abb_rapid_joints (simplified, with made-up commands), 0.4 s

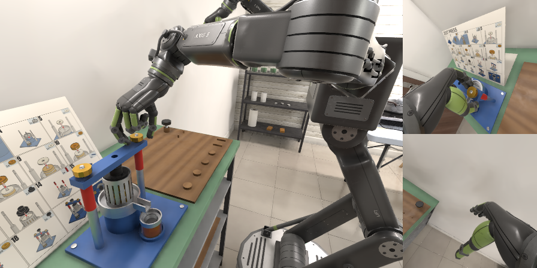R joints 119 43 -86 87 -96 88 -137, 548 -221 415, 0 0 -100, 100 0 0, 96, tips 15 -12 123, 21 106 124, 4 106 125, -13 107 122, -28 104 102. L joints 120 69 -120 104 63 -86 91, 489 448 204, 0 0 -100, -56 -83 1, 40, tips 15 -19 124, 23 -74 125, 7 -75 125, -10 -40 66, -21 -39 60. Torso joints 455. Base. Camera 193 816 416, 32 -85 -41, -93 -37 4
T_ROB_R: MoveAbsJ [119.0,43.3,-85.7,86.6,-95.8,88.5,-136.8], v10, fine, tool0;
T_ROB_R: g_MoveTo 96.0;
T_ROB_R: Set_thumb [15.0,-12.0,123.1];
T_ROB_R: Set_index [21.1,105.6,124.2];
T_ROB_R: Set_middle [4.0,106.3,125.3];
T_ROB_R: Set_ring [-12.5,106.7,121.6];
T_ROB_R: Set_little [-28.1,104.4,102.2];
T_ROB_L: MoveAbsJ [119.9,68.9,-119.8,104.3,62.7,-85.7,91.2], v10, fine, tool0;
T_ROB_L: g_MoveTo 40.4;
T_ROB_L: Set_thumb [15.2,-19.0,124.2];
T_ROB_L: Set_index [23.3,-74.2,125.1];
T_ROB_L: Set_middle [6.7,-74.7,124.7];
T_ROB_L: Set_ring [-9.7,-40.2,66.0];
T_ROB_L: Set_little [-21.0,-38.8,59.9];
Set_torso [454.7];
Set_base [0.0,0.0,0.0];

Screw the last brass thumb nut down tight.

T_ROB_R: MoveAbsJ [119.0,43.4,-85.7,86.7,-95.7,88.5,-136.8], v10, fine, tool0;
T_ROB_L: MoveAbsJ [119.2,67.2,-119.6,103.3,63.4,-88.3,94.9], v20, fine, tool0;
T_ROB_L: g_MoveTo 40.7;
T_ROB_L: Set_thumb [15.5,-18.9,124.4];
T_ROB_L: Set_index [23.4,-74.2,125.1];
T_ROB_L: Set_middle [6.7,-74.6,124.8];
T_ROB_L: Set_ring [-9.8,-40.0,65.3];
T_ROB_L: Set_little [-20.8,-38.8,59.8];
